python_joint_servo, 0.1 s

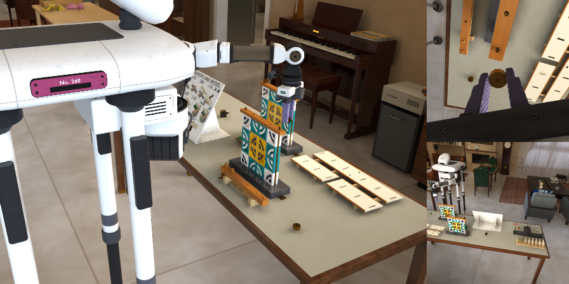R joints -62 112 88 93 68 91 -148, 751 123 312, 0 1 -100, 89 46 0, 25. Torso joints 682. Base. Camera -163 -996 883, 44 79 -43, 88 -48 2
arm.servo_j([-1.085, 1.953, 1.541, 1.617, 1.190, 1.588, -2.586])
arm.gripper.move(0.025)
torso.move(0.682)
base.move(0.000, 0.000, 0.000)

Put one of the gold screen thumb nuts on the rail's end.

arm.servo_j([-1.109, 1.939, 1.564, 1.621, 1.206, 1.566, -2.610])
arm.gripper.move(0.000)
